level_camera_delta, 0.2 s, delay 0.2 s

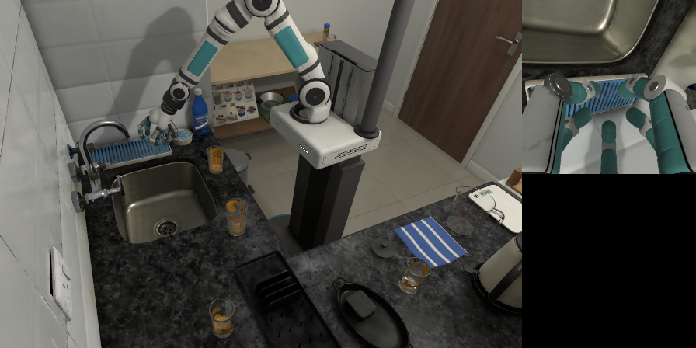R -388 797 1103, -54 84 -3, -81 -51 28, 41, tips 0 -29 147, 27 -9 146, 17 23 146, -17 23 147, -27 -9 147. Base. Camera 1804, 3 66 75, 100 -5 0

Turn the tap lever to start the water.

R503491431472523514501t500500500i501500500m500500500r499501500l499500500 B500500500
